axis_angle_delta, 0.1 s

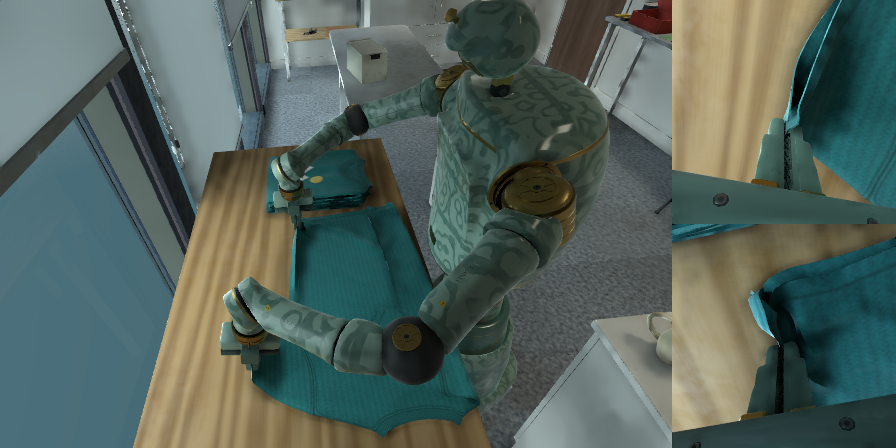R 523 -155 834, -1 0 -100, -100 -6 1, 3. L 595 308 868, 17 2 -99, -98 -5 -17, 3. Base. Camera 399 704 1617, 1 -74 -68, -100 3 -4

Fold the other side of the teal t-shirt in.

right position: -0.2 -0.1 0.5; rotation: -0.08 -0.73 -0.68 0.8; gripper: 0.4
left position: -0.6 0.0 0.9; rotation: -0.12 0.95 -0.28 1.8; gripper: 0.5
